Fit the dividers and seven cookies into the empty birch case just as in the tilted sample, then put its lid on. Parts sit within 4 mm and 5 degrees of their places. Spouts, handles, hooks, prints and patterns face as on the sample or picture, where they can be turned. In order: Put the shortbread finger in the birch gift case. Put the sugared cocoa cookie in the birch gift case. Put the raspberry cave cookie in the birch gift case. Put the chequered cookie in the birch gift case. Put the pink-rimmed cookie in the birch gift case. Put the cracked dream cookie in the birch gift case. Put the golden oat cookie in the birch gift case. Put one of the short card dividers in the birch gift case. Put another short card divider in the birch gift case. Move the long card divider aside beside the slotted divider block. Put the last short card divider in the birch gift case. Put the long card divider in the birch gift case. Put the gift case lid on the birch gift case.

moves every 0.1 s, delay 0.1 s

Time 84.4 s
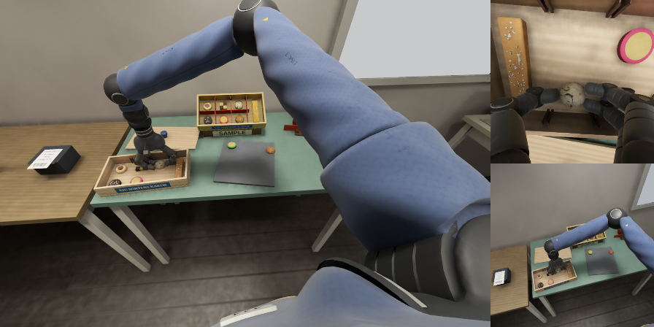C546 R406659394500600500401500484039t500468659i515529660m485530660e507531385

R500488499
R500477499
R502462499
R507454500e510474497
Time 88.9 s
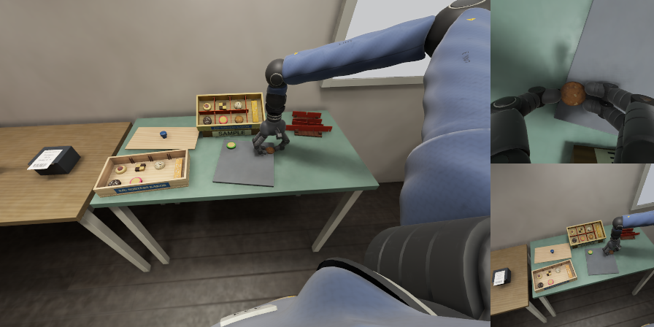C546 R528658417500600500401500484034t500472659i515528660m485528660e617530373

Rt500497500i500495500m500500501
Rt500499499i500499499m500499499
Rt500501498i500499499m500498499
hold
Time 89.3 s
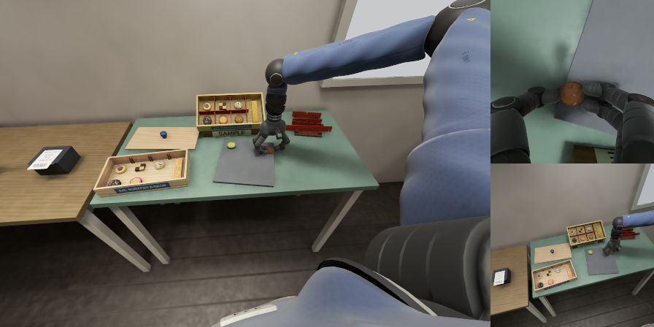C546 R528659417500600500401500484033t500471658i515526660m485526660e617530373

Rt500504499i500498499m500497499
hold
hold
R499490499e499494499
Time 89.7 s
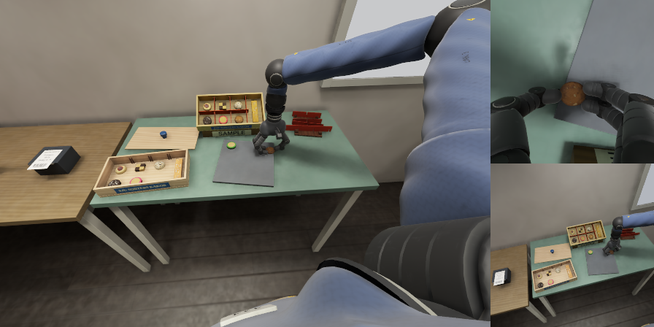C546 R528659417500600500401500484032t500472658i515526660m485526660e617530373

R499481499t500504499i500497499m500496499
R499467499
R497457498
R485455494e494481498
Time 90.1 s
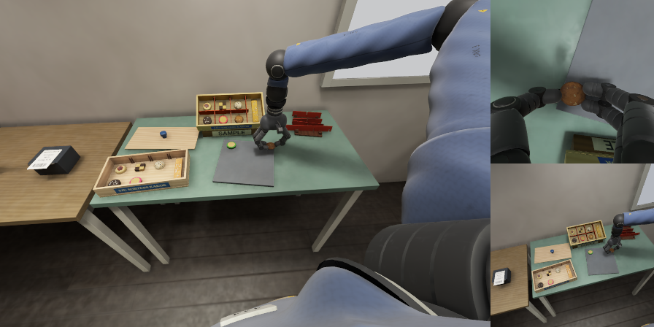C546 R528647417500600500401500484032t500472659i515526660m485526660e619525370

R471461489t500505498i500496499m500495498e483480504
R457476484e469484512
R451491482e463491516
R448499480e459496518
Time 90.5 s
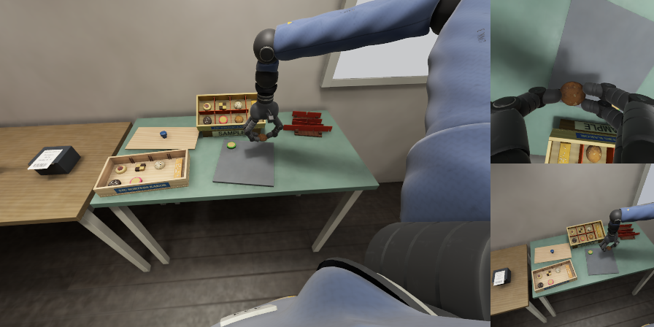C546 R512636411500600500401500484032t500472659i515526660m485526660e608517375

R448499480e458497517
R447499479e459495515
R447499479
R447499480
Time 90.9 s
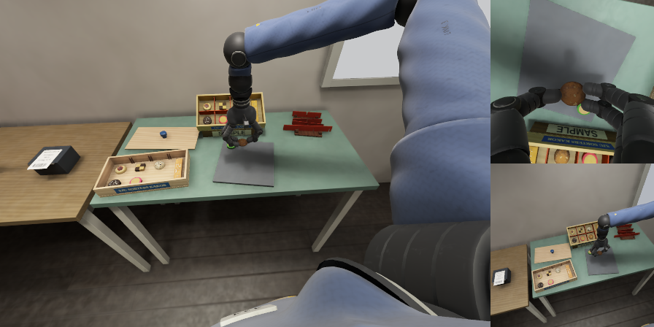C546 R490636403501600500401501484032t500472659i515526660m485526660e589514381

R447499481e455500512
R448500480e454499510
R448498480e453500508
R448499480e453502507
